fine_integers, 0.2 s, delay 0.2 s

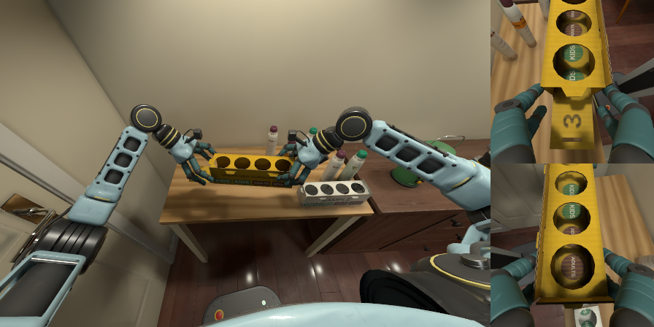R 423 -199 223, 17 54 -82, 95 -30 0, 67, tips 19 -40 125, 19 43 130, -19 43 130, -19 -40 129. L 493 25 209, -18 -59 -78, -96 30 0, 81, tips 19 50 132, 19 -48 133, -19 -48 133, -19 48 133. Base. Head -12 48. Camera 131 -18 617, 65 -14 -75, -21 -98 0
42259,-19915,22348,-21795,-15973,-6861,6667,1857,-4035,12550,1857,4252,12992,-1857,4326,12998,-1857,-4003,12874,49346,2457,20942,15146,-20547,5247,8095,1856,4959,13243,1857,-4757,13285,-1857,-4761,13293,-1857,4751,13277,0,0,0,-2095,8382

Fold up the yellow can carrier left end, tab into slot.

42269,-19861,22362,-21798,-15973,-6856,5167,1856,-1856,12143,1857,558,12252,-1857,543,12094,-1857,-712,12169,50261,8867,12686,14461,-19721,5953,9139,1856,5418,13092,1857,-5377,13081,-1857,-5366,13088,-1857,5371,13073,0,2,0,-2088,8382
